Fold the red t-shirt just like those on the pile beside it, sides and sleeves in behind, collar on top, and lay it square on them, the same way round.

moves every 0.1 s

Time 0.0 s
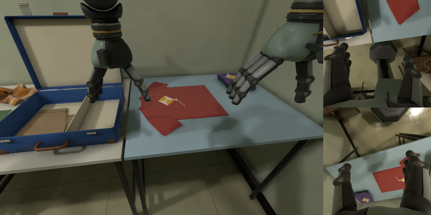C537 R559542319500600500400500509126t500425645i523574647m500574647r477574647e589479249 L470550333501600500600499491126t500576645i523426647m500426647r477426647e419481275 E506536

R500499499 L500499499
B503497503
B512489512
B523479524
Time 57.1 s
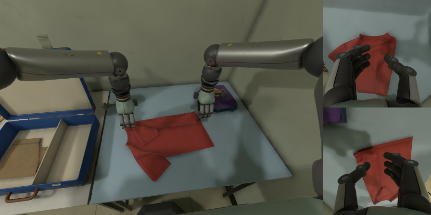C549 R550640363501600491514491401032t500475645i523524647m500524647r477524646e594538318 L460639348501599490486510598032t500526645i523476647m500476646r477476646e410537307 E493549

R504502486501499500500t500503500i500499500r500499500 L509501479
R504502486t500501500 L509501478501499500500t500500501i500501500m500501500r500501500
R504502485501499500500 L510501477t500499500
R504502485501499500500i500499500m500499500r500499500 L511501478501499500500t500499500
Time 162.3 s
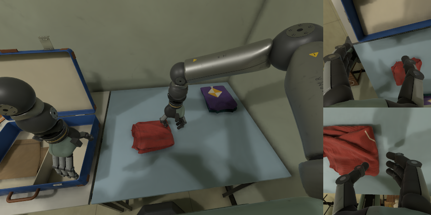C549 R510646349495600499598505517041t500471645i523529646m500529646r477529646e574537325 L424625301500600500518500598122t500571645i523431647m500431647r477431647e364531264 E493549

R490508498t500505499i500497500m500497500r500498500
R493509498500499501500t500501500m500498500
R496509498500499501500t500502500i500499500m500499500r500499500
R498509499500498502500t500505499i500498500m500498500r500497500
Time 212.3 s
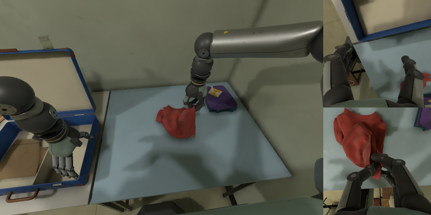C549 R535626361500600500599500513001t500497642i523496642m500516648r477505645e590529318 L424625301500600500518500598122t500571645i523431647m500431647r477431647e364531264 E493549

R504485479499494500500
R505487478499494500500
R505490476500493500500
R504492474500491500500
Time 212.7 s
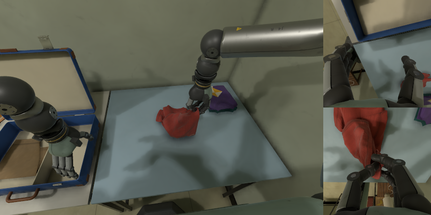C549 R537621351500600500597499524001t500497642i523496642m500516648r477505645e596526314 L424625301500600500518500598122t500571645i523431647m500431647r477431647e364531264 E493549

R505493472499490500500
R505495470499490500500e513494491
R505496468500490501500r500491496
R505496468499489501500
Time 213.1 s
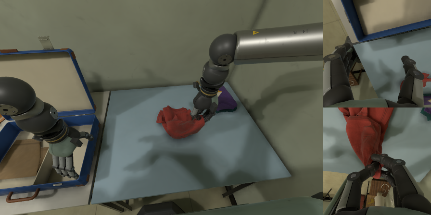C549 R539619338500600500592500539001t500497642i523496642m500516649r477505645e602524310 L424625301500600500518500598122t500571645i523431647m500431647r477431647e364531264 E493549

R504498469498489500500
R503501470498490500500
R504507470497490500500
R504511471496491500500
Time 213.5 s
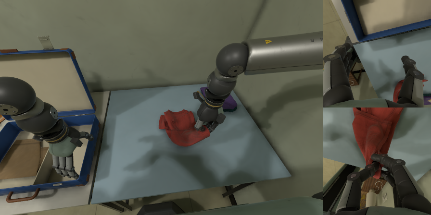C549 R541621325500600497585501553001t500497642i523496642m500516649r477505645e607525307 L424625301500600500518500598122t500571645i523431647m500431647r477431647e364531264 E493549

R504515472496491500500
R503519472496491500500e502506502
R503520473496491500500
R503519475496491500500
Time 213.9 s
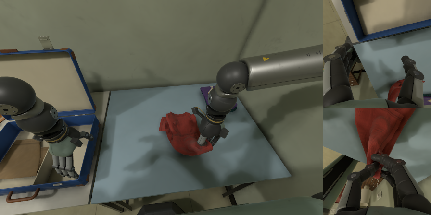C549 R542629314501600491577505564001t500497642i523496642m500516649r477505645e608528308 L424625301500600500518500598122t500571645i523431647m500431647r477431647e364531264 E493549

R503520476497491501500m500479492
R503520478499492501500
R502520479500492501500
R501520480500492501500r500491496
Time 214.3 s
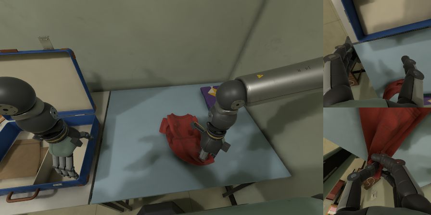C549 R543639304501599490568507573001t500497642i523496642m500516649r477505645e608534309 L424625301500600500518500598122t500571645i523431647m500431647r477431647e364531264 E493549

R501521481500493501500
R501520483500493501500
R501520485500494501500
R501519486500495501500
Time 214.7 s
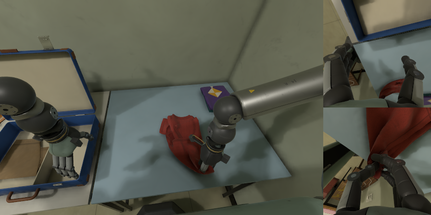C549 R544648298501599490561507579001t500497642i523496642m500516649r477505645e607541312 L424625301500600500518500598122t500571645i523431647m500431647r477431647e364531264 E493549

R501518487500496500500
R500517488500497500500e500522503
R500517490500498500500
R501515492500498501500
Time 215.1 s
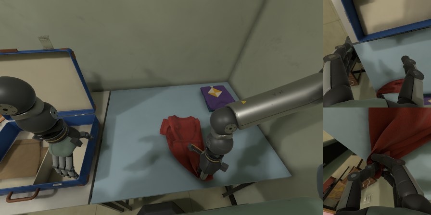C549 R544656293502599489557508582001t500498642i523496642m500516649r477505645e606549313 L424625301500600500518500598122t500571645i523431647m500431647r477431647e364531264 E493549

R500508495
hold
hold
hold
L508499504501501500500t500499500r500501500
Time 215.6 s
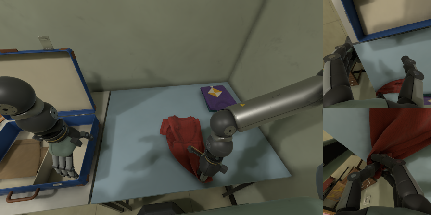C549 R543657292501599490556508582001t500498642i523496642m500516649r477505645e606551313 L424625301500600500518500598122t500571645i523431647m500431647r477431647e364531264 E493549

L516498510502502500500t500498500
R501500499 L520498513502502500500t500494502i500502501m500503501r500503501
L521498514502502499500t500499500i500502500m500502500r500502500
L522497514503503499500t500498500i500501500m500501500r500501500
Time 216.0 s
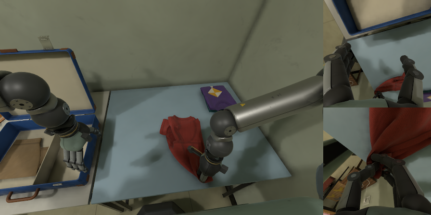C549 R543657292501599490556508582001t500498642i523496642m500516649r477505645e606551313 L431624306501600503521497598117t500567646i523432648m500432647r477433647e370529272 E493549

L522498515503503499500t500495501i500502500m500502500r500503500
L524498516503503499500t500500499i500500499m500501499r500501499
L525498517503503499500t500499500m500501500r500501500
L526499517504503499500t500494501i500503501m500503501r500503501e521494521
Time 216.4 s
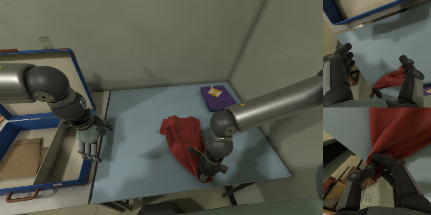C549 R543657292501599490556508582001t500498642i523496642m500516649r477505645e606551313 L442624314502600507525493597114t500566646i523433647m500434647r477435647e377527282 E493549

L527499517504503499500t500500499i500502500m500502500r500501500
L529499518504504499500t500499500i500501500m500501500r500501500
L529500518504504499500t500497500i500502500m500502500r500503500
L530499519504504498500t500501499i500501499m500500499r500501499
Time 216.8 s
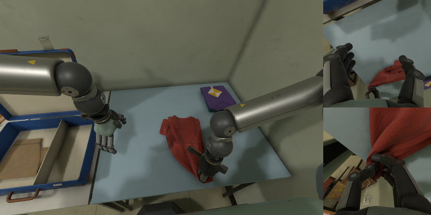C549 R543658292501599489556508582001t500498642i523496642m500516649r477505645e606551313 L454624323504599513530487594110t500564646i523435647m500436647r477437647e387526291 E493549

L530499519504504498500t500499500i500501500m500500499r500501500
L530500519504503498500t500493501i500504501m500504501r500504501
L531502519504503498500t500499500i500502500m500502500r500502500e525501516
L532503520505504498500t500501500i500500499m500501500r500500499
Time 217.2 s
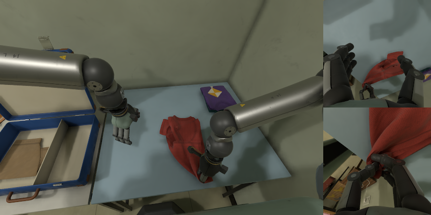C549 R543658292501599490556508582001t500498642i523496642m500516649r477505645e606551313 L468624332507598518535481592104t500560646i523439647m500439647r477440647e398526298 E493549

L532503520505504498500t500496500i500502500m500503500r500502500
L532504520505504498500t500500499i500501500m500501500r500501500
L532506520504504498500t500498499i500504500m500504500r500503500
L532506519504504497500t500499499
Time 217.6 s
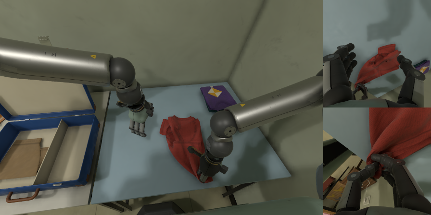C549 R543657292501599490556508582001t500498642i523496642m500516649r477505645e606551313 L483627341511597523540474588101t500560646i523440647m500440647r477441647e409529305 E493549

L532507519505504497500t500498500i500504500m500504500r500503500
L532507519505504498500i500501500m500501500r500501500e527507510
L533508519505504498500t500491501i500504501m500504501r500505501e528507509
L532508518505504498500t500499500i500502500m500502500r500502500
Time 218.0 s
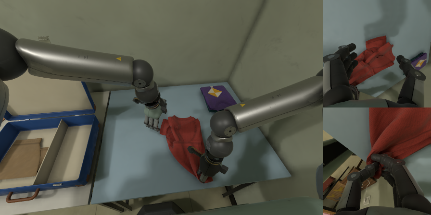C549 R543658292501599490556508582001t500498642i523496642m500516649r477505645e606551313 L498630351516594529544467583096t500557646i523443647m500444647r477444647e421532309 E493549

L530508516504503498500t500498500i500504500m500504500r500504500
L530508515504503497500t500499499
L530509515505504497500t500496500i500501500m500501500
L529509514504503498500t500502500r500500499
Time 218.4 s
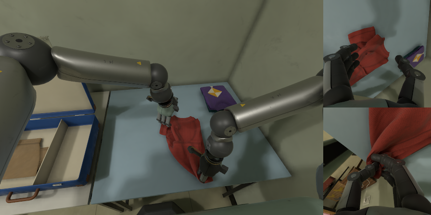C549 R543657292501599490556508582001t500498642i523496642m500516649r477505645e605551313 L511634358521592533548461579089t500554645i523447647m500447647r477448647e432538312 E493549

L531509514503502499500t500501500
L532511514502502499500t500493500i500504500m500504500r500504500
L533512514t500499499i500500499m500500499r500500501
L530512513501501499500t500497500i500501500r500501501
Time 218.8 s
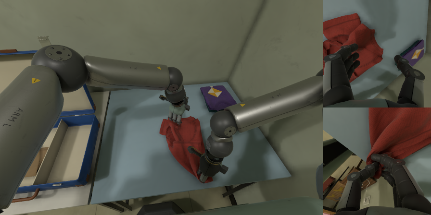C549 R543657292501599490556508582001t500498642i523496642m500516649r477505645e605551313 L526639365523591535549458576085t500551645i523448647m500449647r477449647e446544313 E493549

L527513511502501499500t500503500i500499500m500499500r500498500
L522514508502501499500t500502500
L518515506
L513516504501501499500
